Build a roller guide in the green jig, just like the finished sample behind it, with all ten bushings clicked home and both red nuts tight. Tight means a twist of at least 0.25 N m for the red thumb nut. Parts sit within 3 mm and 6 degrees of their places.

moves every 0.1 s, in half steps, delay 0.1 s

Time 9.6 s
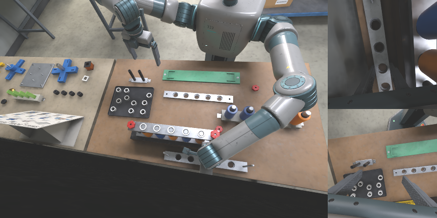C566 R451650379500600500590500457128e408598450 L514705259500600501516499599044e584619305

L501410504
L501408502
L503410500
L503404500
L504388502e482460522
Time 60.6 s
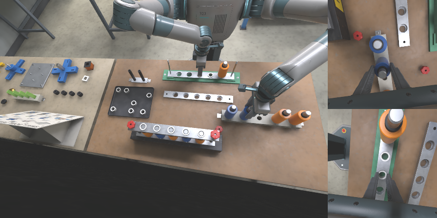C566 R521696385500600500483500401022e444594393 L571685314500600500517500599047e638602363

R498518501
R500524503
R500528503e505514488
R500530503e505514488
R500526503e504512489
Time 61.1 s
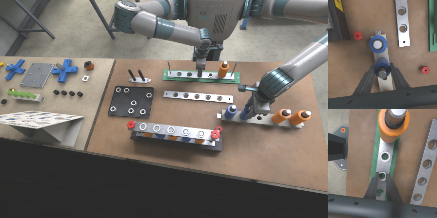C566 R521699385500600500483500401022e445596391 L571685314500600500517500599047e638602363

R498522501
R498508501
R500494503
R500490503
hold
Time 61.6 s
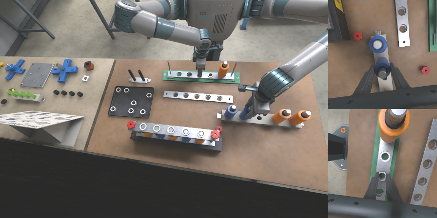C566 R521699385500600500483500401022e445596392 L570685314500600501517499599047e638602363

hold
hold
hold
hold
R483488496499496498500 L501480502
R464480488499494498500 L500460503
